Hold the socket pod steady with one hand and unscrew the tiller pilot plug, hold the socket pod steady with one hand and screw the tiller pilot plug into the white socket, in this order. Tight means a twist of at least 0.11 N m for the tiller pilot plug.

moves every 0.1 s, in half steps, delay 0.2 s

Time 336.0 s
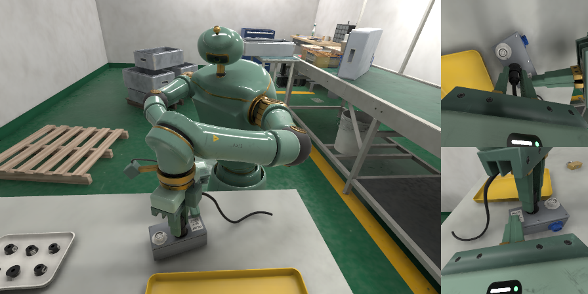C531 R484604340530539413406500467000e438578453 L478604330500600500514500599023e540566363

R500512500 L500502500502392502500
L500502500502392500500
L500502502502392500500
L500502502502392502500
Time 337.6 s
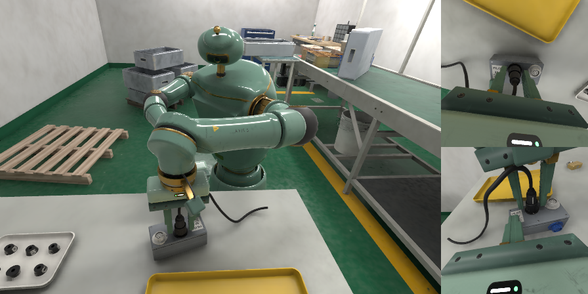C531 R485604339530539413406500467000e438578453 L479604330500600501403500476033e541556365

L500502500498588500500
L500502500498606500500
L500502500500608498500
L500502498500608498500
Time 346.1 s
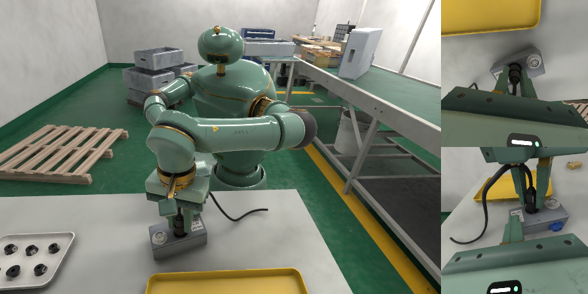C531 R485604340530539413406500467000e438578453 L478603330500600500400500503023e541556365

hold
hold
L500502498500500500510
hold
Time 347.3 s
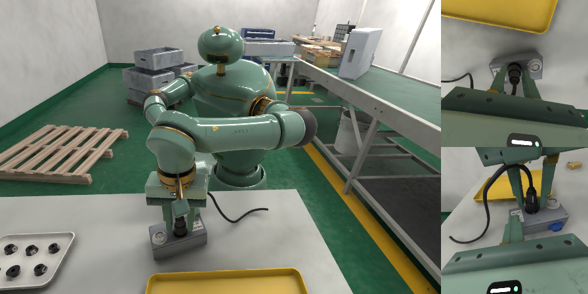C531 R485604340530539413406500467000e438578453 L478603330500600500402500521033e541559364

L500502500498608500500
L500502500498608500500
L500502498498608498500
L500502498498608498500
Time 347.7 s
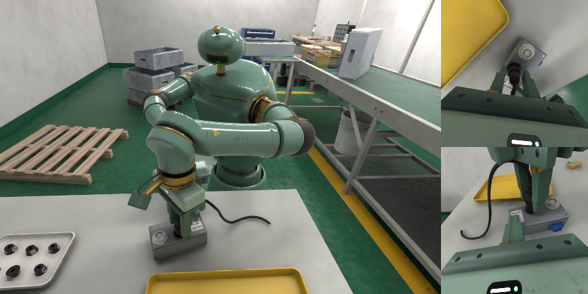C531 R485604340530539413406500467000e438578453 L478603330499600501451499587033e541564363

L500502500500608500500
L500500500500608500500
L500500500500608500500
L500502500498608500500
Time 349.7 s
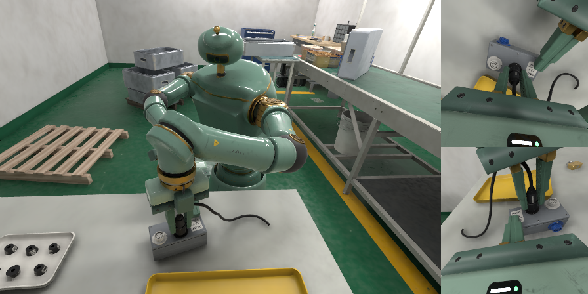C531 R485604340530539413406500467000e438578453 L478603330500600500582500557023e539572362

L502500498502392500500
L502500500502394500500
L500500500502392500500
L500500500502392500500
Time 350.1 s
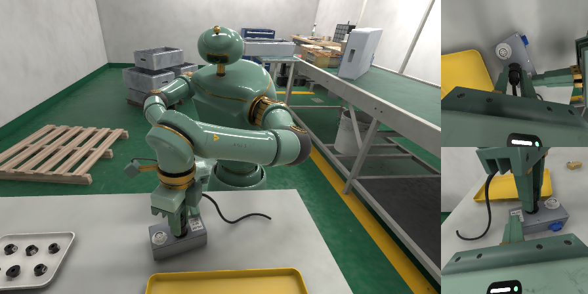C531 R484604340530539413406500467000e438578453 L478603330500600500514500599023e540566363

L500500500502392502500
L500500500502392502500
L502500500502392502500
L500500500502392502500
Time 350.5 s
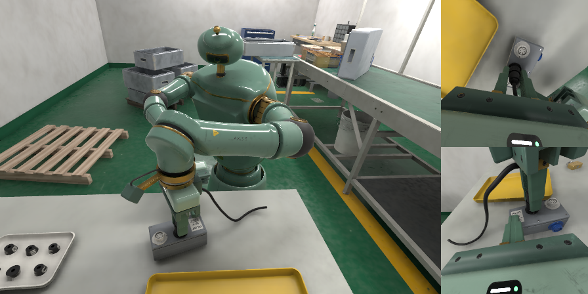C531 R485604340530539413406500467000e438578453 L478603330500600499436500577023e541561364

L500500502502392502500
L500500502502392502500
L500500500502400502500
L500500500502438502500
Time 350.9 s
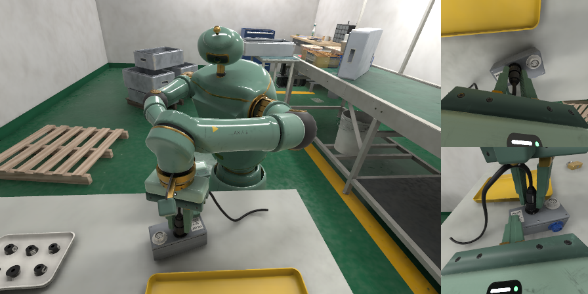C531 R485604339530539413406500467000e438578453 L478603330500600500400500503023e541557365

hold
L500500500500498500500
hold
L500500500500500502510
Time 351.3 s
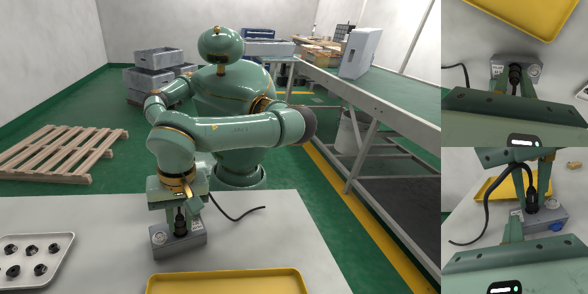C531 R485604340530539413406500467000e438578453 L479603330500600500403500476023e541555366

hold
L500500500500500500500
hold
L500502500500508500500
L500502500500546500500
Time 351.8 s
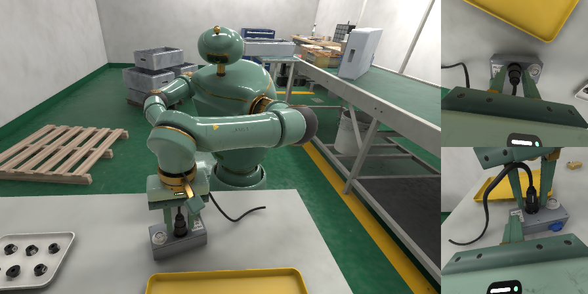C531 R485604340530539413406500467000e438578453 L479603330500600501403500476033e541555366

L500502500498588500500
L500502498498604500500
L500500498500608498500e495514497
L500502498498608498500
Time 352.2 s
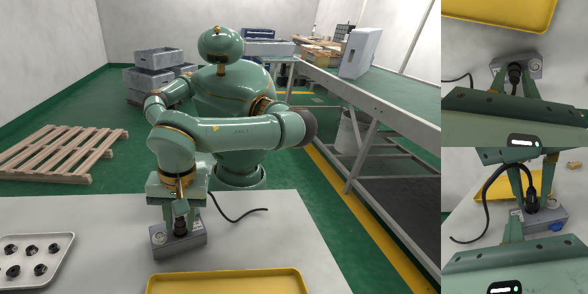C531 R484604340530539413406500467000e438578453 L478603330499600500402499522033e541559364

L500502500498608500500
L500502500500608500500
L500502500500608500500
L500502498498608500500
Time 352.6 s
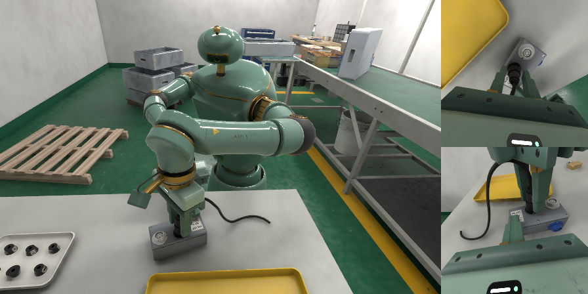C531 R485604340530539413406500467000e438578453 L478603330500600500451500587033e541563363

L500500498498608500500
L500500500500608498500
L500502500500608498500
L500502500500608500500
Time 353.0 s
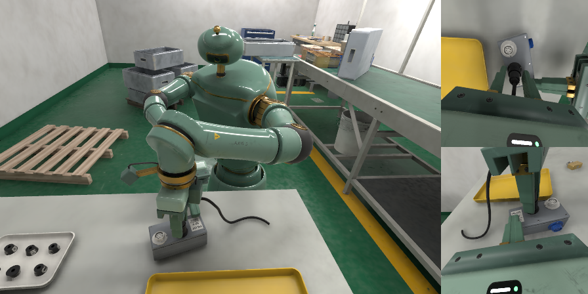C531 R485604340530539413406500467000e438578453 L478603330500600500532500595033e539568363

L500502498498600500500
L500502498498562500500
L500502500500520500500
hold
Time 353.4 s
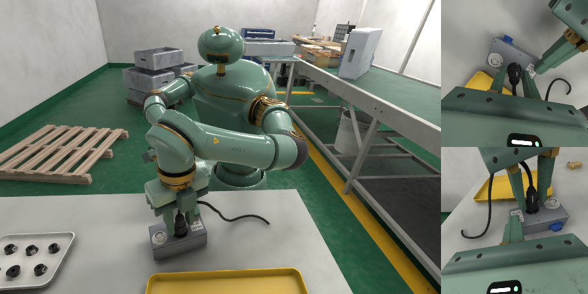C531 R485604340530539413406500467000e438578453 L478603330500600500588500547033e538572362

L502500498500498500494
hold
L500502498502500500494
hold
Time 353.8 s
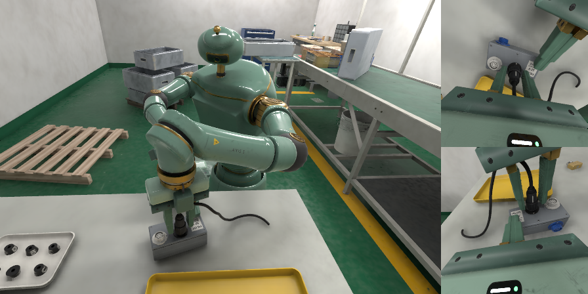C531 R485604340530539413406500467000e438578453 L479603330500600500590500544027e538572362

L500502500500500500494
hold
L500502500500494500494
L500502500500458500500
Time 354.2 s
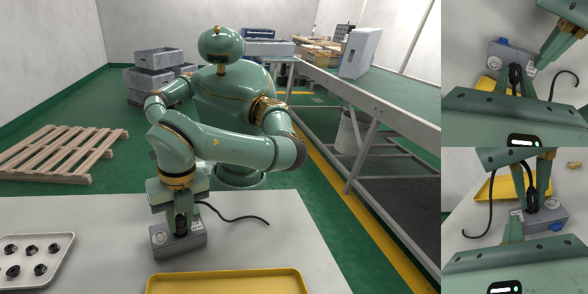C531 R485604340530539413406500467000e438578453 L479603330500600500590500544023e538572362

L500502500502420500500
L500502498502406500500
L500502500502404500500
L500502500502404502500
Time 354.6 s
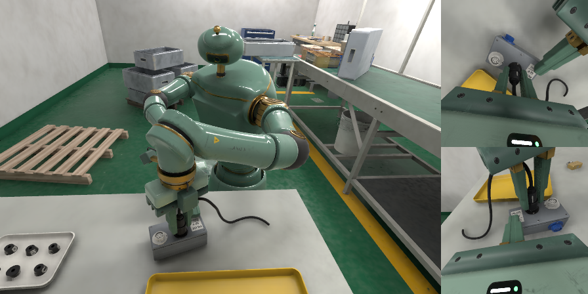C531 R485604340530539413406500467000e438578453 L479603330500600500565500576023e539569362

L500502500502402502500
L500502500502402500500
L500502500502404500500
L500502500502404502500
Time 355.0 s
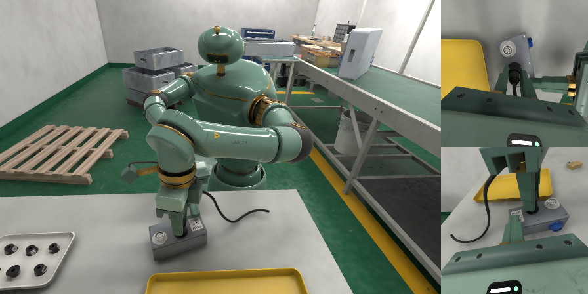C531 R485604340530539413406500467000e438578453 L478603330500600500495500600023e540564363

L500502498502410502500
L500502498502444500500
L500502500500480500500
hold
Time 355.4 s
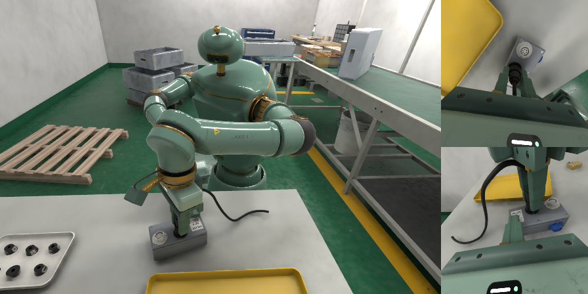C531 R485604340530539413406500467000e438578453 L479603330500600500433500575023e541561364

hold
L500502498502502500510
L500502498502502500505
L500502500500500500500
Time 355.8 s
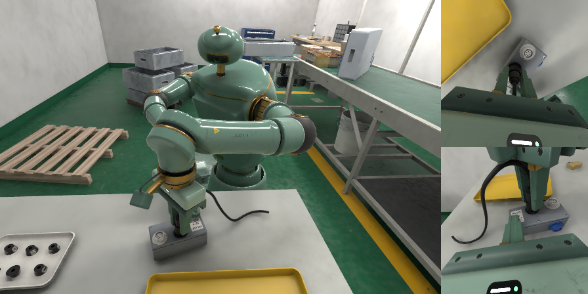C531 R485604340530539413406500467000e438578453 L479603330500600500430500572023e541560364

L500500500
L500498498
L500490498
L500482500
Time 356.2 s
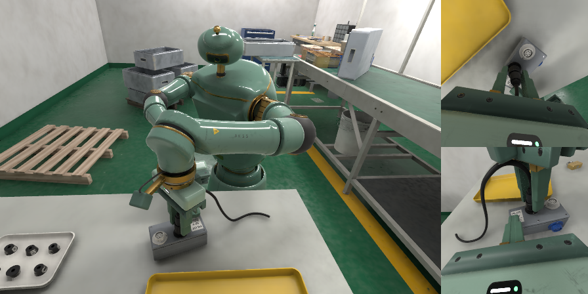C531 R485604340530539413406500467000e438578453 L479603330500600500431500572028e541560364

L500486500
hold
hold
L500502500500500500483
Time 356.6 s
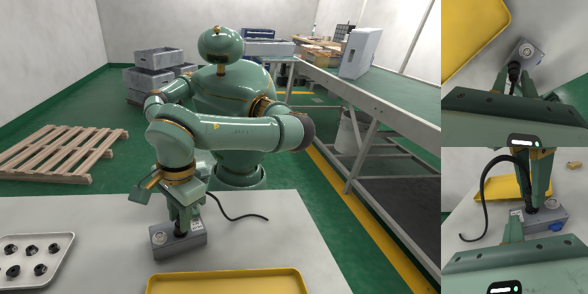C531 R485604340530539413406500467000e438578453 L478600330500600500431500572028e540559364

hold
hold
hold
hold
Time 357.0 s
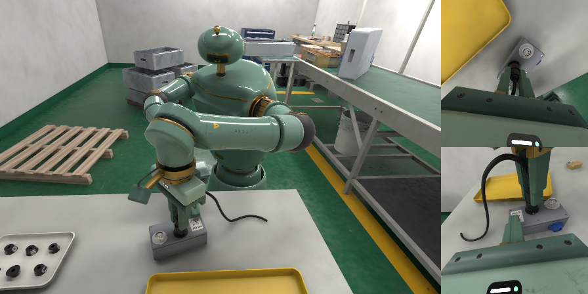C531 R485604340530539413406500467000e438578453 L478600330500600500430500572018e540559364

L502498498
L502496498
L500496500
hold
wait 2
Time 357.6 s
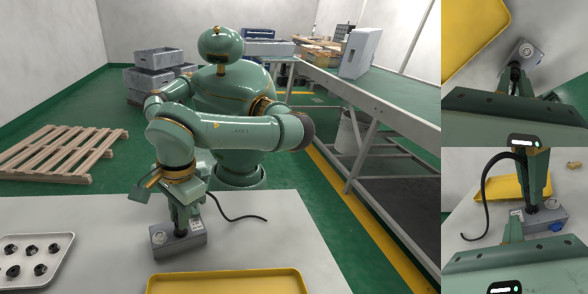C531 R485604340530539413406500467000e438578453 L478600330500600500431500572018e540559364

L500496498
L500492498
L500490500
L500490500500504500500
L500492498500516500500
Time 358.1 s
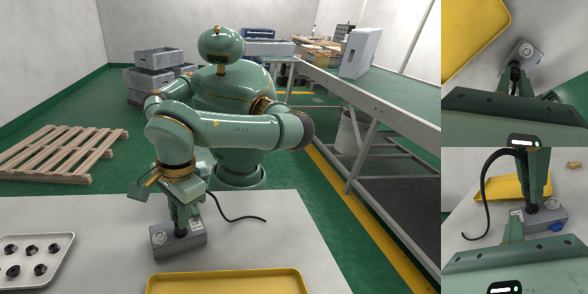C531 R485604340530539413406500467000e438578453 L478598330500600500431500572018e540558365

L496492499500530500500
L493494497500536500500
L493496497500536500500
L493498495500536500500
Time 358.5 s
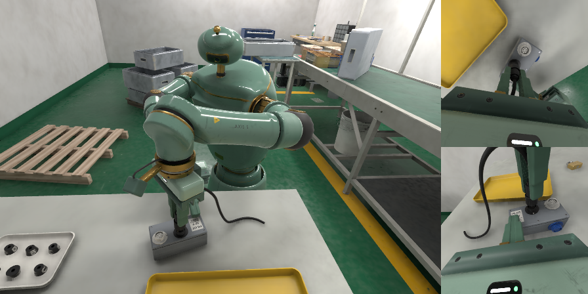C531 R485604340530539413406500467000e438578453 L478596330500600500443499582018e538558365

L491498496498536500500
L489498496498536500500
L491498496500536498500
L491500496500536498500
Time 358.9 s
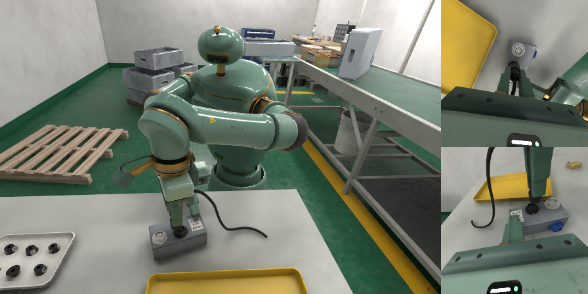C531 R485604340530539413406500467000e438578453 L476596329500600500468500595018e536560365

L489500496500536500500
L491500496500536500500
L491500496498536500500
L489500494498536500500
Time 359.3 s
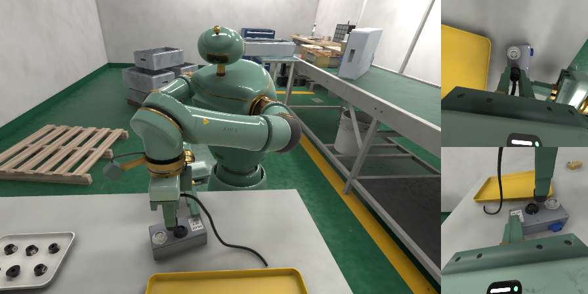C531 R485604340530539413406500467000e438578453 L474595328500600501496499600018e532561365

L489500496500536500500
L489502496500536500500
L491502496500536500500
L491502496500536500500
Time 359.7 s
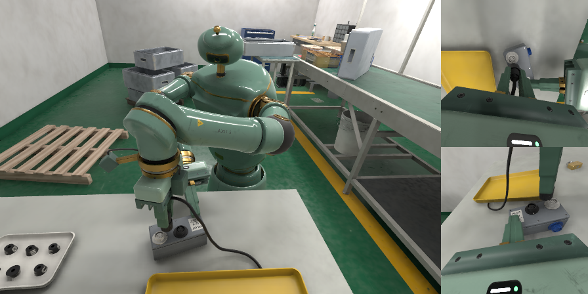C531 R484604340530539413406500467000e438578453 L471596328500600500524500597018e528563365

L491502496498536500500
L491504496498536500500
L493504497500538500500
L495506497500536500500
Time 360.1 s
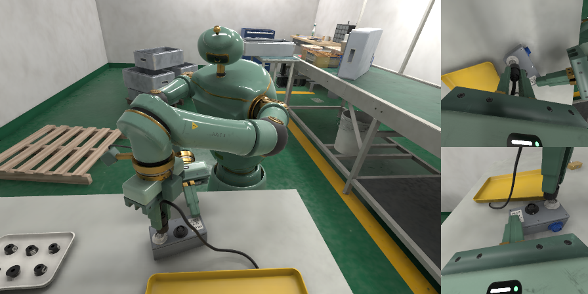C531 R484604340530539413406500467000e438578453 L470596327500600500547500588018e526564366

L495508497500532500500
L496506499500520500500
L498506498
hold
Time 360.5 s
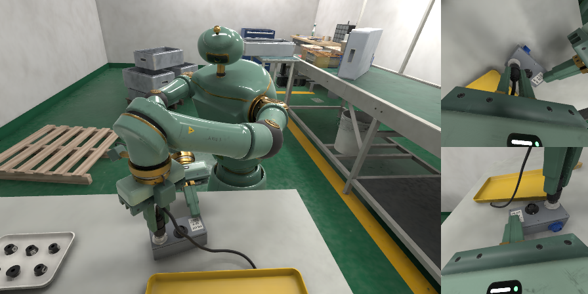C531 R485604340530539413406500467000e438578453 L468597326500600501571500571018e523566366

L502502500500500500500
hold
hold
hold
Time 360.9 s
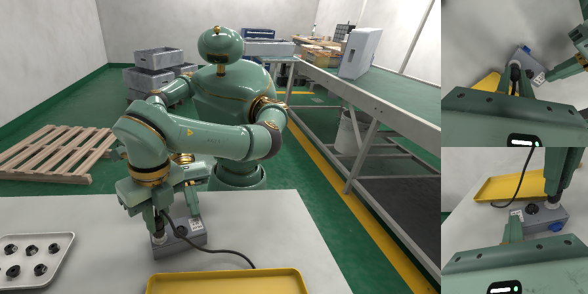C531 R485604340530539413406500467000e438578453 L468598326500600500572500570018e523567366

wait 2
L502502500500498500500
L502504500
L500508500500500500500
L500508500
L500508498
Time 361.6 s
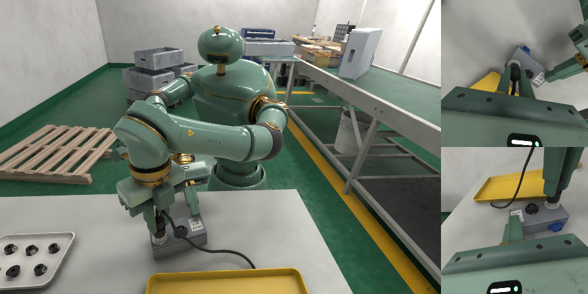C531 R485604340530539413406500467000e438578453 L468599326500600500571500570018e524567365

L500510498
L500510500
L502506500
hold
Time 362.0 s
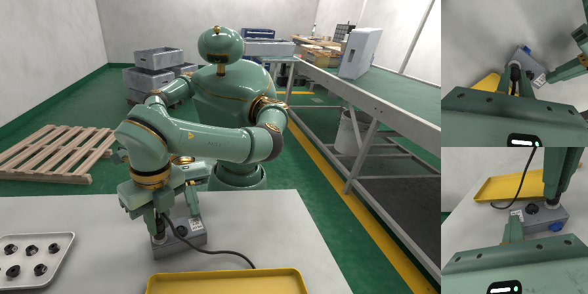C531 R484604339530539413406500467000e438578453 L468600326500600500571500570018e524568365

L502506500
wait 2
L500504500500500500514
hold
L500502498
L500500498
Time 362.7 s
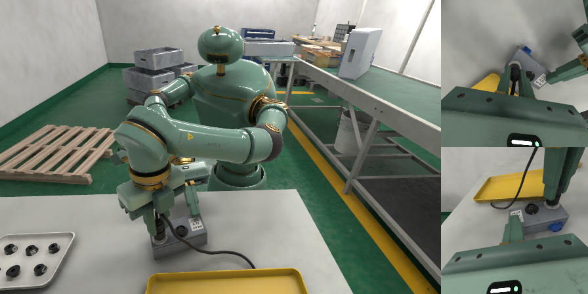C531 R485604340530539413406500467000e438578453 L468600326500600500571500570032e524568365

L500506500
L500512500
L500510498
hold
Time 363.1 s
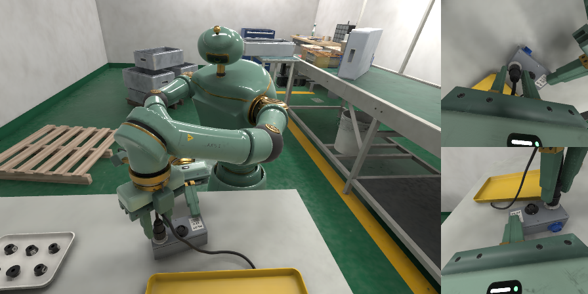C531 R485604340530539413406500467000e438578453 L468602326500600500571500570032e524569365

hold
L500500500500500500494
hold
L500500500500500500494
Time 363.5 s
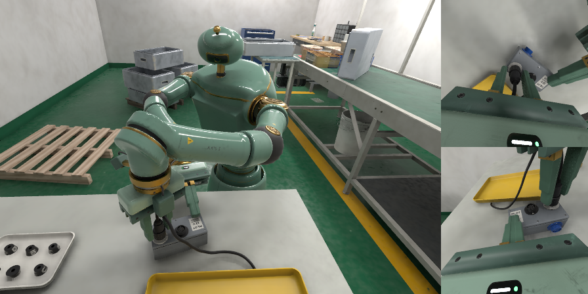C531 R484604340530539413406500467000e438578453 L468602326500600500571500570029e524569365

hold
hold
L500502500
L500502500500506500494
L500504500500540500500
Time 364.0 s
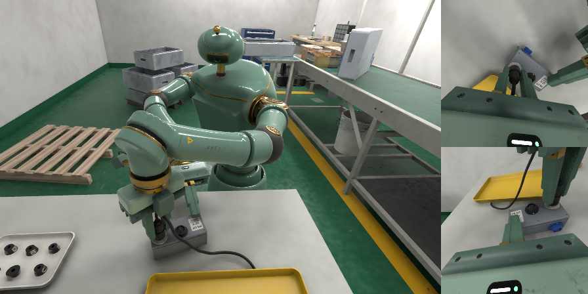C531 R485604340530539413406500467000e438578453 L468602326500600500571500570024e525569365

L500504500500578500500
L500504498500592500500
L500504498500596500500e496510501
L500504498498596500500
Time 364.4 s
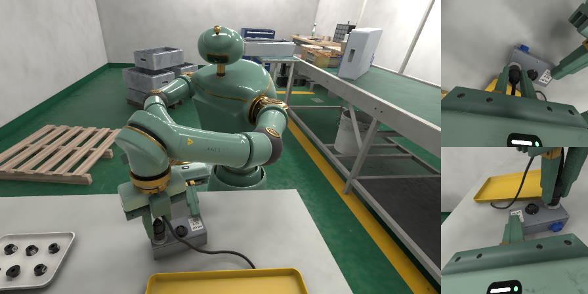C531 R485604340530539413406500467000e438578453 L468602326500600500593500537023e523572365

L500504498498596500500e502504500
L500504498498596500500e503496497
L500504498498596500500
L498504498500596500500e498506500
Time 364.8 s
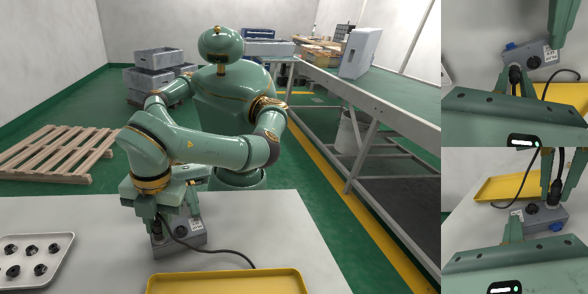C531 R485604340530539413406500467000e438578453 L468602326500600500594500465023e524572365

L498504498500588500500e500498500
L498504498498554500500
hold
L498502498500502500500
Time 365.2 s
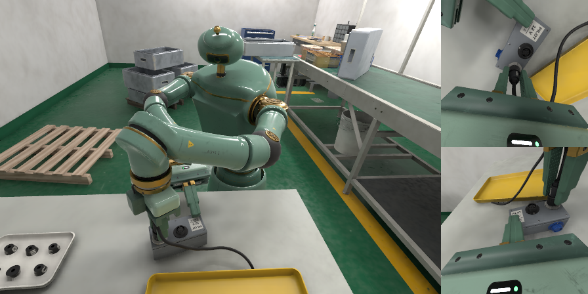C531 R485604340530539413406500467000e438578453 L468602326500600501552501414023e524572365

hold
hold
L500502500500500500510
hold
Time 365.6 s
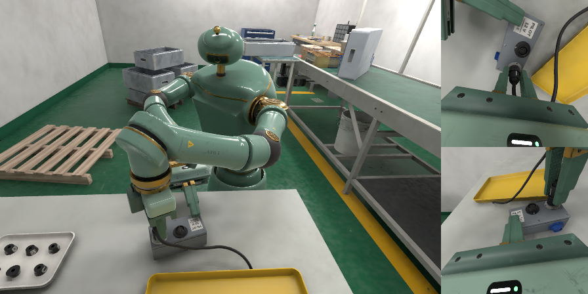C531 R485604340530539413406500467000e438578453 L468602326500600501549501413023e523572365

hold
L500502498
L500502498500492500500
L500500500500454500500
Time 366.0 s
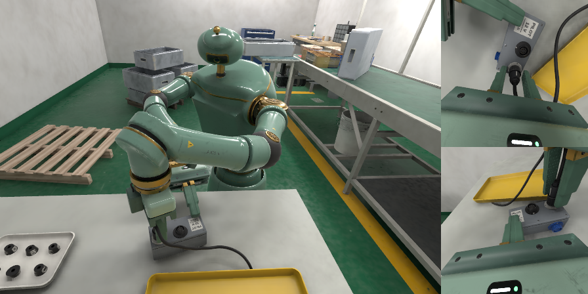C531 R485604340530539413406500467000e438578453 L468603326500600500548500413033e524573365

L500500500502412500500
L500500498502394500500
L500500498502392500500
L500500500502392500500
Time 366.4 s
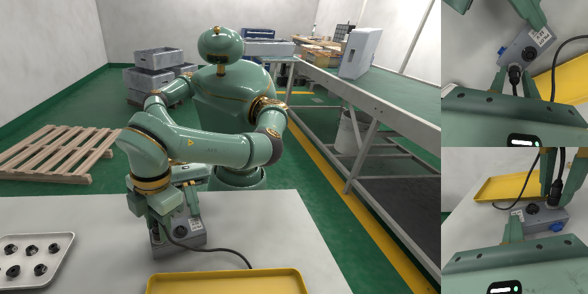C531 R485604340530539413406500467000e438578453 L468603326500600500588500452033e525570365

L500500500500392500500
L500500498500392500500
L502500500502392502500
L502502500502392502500
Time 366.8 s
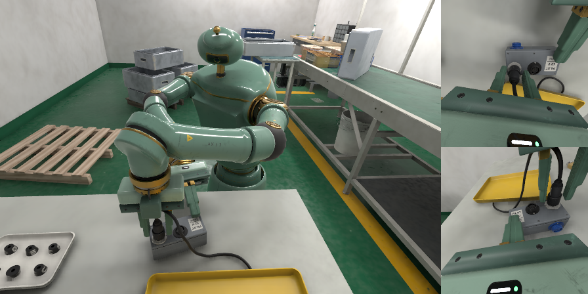C531 R485604340530539413406500467000e438578453 L468603326500600500594500533033e526566365

L500500498500392500500
L500500498502392500500e499476506
L500500500502394502500
L500500500500392500500
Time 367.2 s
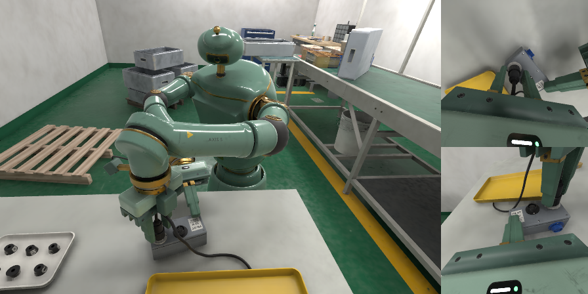C531 R484604340530539413406500467000e438578453 L468603326500600500538500592033e526561366

L500502500502400500500
L500500500502438502500
L502500500500480500500
hold
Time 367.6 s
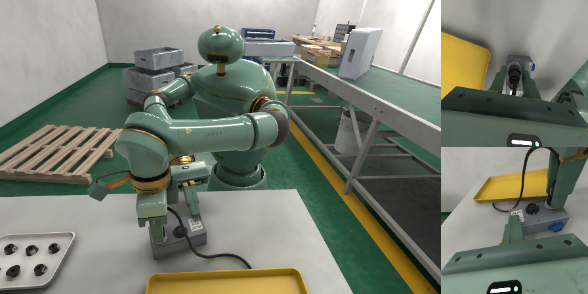C531 R484604340530539413406500467000e438578453 L468603326500600501472499596033e527558367

L498502500500500500494
hold
L500500498500500502494
hold
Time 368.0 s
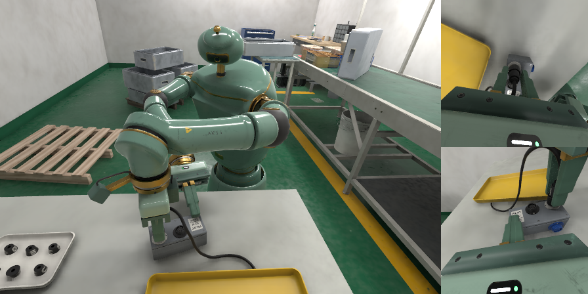C531 R485604340530539413406500467000e438578453 L468603326500600500470500595027e526558367

L502500498500500500494
hold
L500500498500508500494
L500500498498548500500
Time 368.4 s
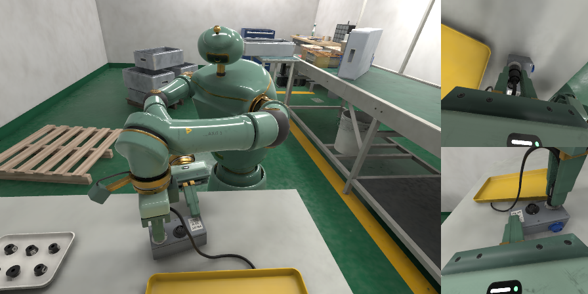C531 R484604340530539413406500467000e438578453 L468603326500600501470499596023e526558367

L500502500498588500500
L500502500498604500500e501514494
L500502500498608500500
L500502500498608500500
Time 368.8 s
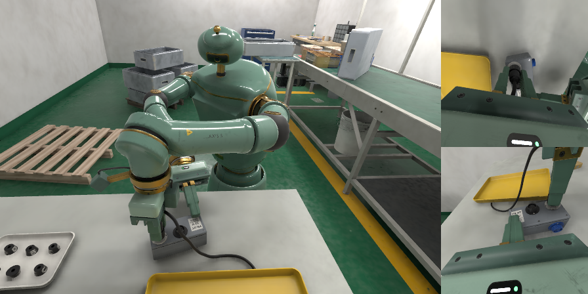C531 R485604339530539413406500467000e438578453 L468603326500600501526499597023e526561366

L502502498498608500500
L502502498498608500500
L500502500498608500500
L500502500498608500500e500512498
